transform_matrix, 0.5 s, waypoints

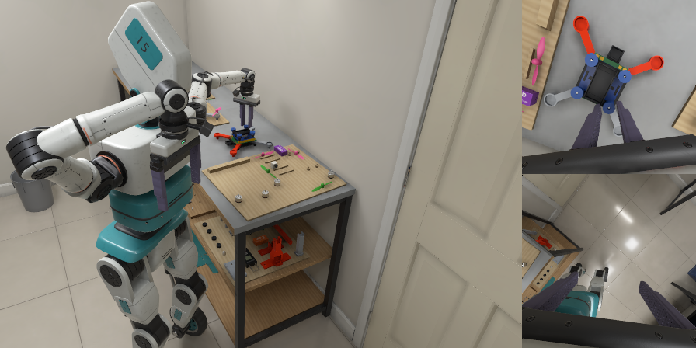R 318 -194 403, 0 0 -100, 0 -100 0, 128. L -39 804 85, 0 0 -100, -100 1 0, 32. Base. Camera 881 -875 1020, -37 75 -54, 89 46 3
right matrix: 1.000 0.000 0.000 0.318 0.000 -1.000 0.001 -0.194 0.000 -0.001 -1.000 0.403; gripper: 0.128
left matrix: -0.013 -1.000 0.001 -0.039 -1.000 0.013 -0.003 0.804 0.003 -0.001 -1.000 0.085; gripper: 0.032
base: 0.000 0.000 0.000

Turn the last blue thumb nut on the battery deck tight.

right matrix: 1.000 0.000 0.000 0.318 0.000 -1.000 0.001 -0.193 0.000 -0.001 -1.000 0.403
left matrix: 0.781 -0.624 0.003 -0.039 -0.624 -0.781 -0.001 0.804 0.003 -0.001 -1.000 0.085
